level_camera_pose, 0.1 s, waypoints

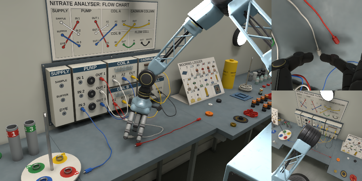R 19 595 988, -18 98 -2, -16 -5 -99, 16, tips 0 -21 158, 30 124 157, 0 19 160, -30 125 157. Base. Camera 652, 1 37 93, 100 -3 0
R505649497482598498484495401016t500500500i500500500m500500500r500500500 B500500500

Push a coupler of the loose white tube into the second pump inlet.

R504651497482598498483495401016m500501500
